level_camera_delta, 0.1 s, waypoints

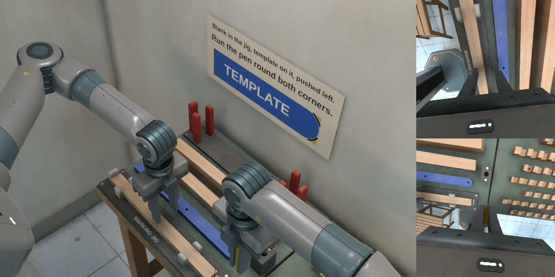R 59 924 528, -2 100 -1, 66 1 -76, 12. L -114 1007 724, 0 100 1, 75 -1 66, 44. Base. Camera 1861, 0 72 70, 100 1 0

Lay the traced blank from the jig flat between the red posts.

R500501500500500500488 L485522487499500500500 B500500500
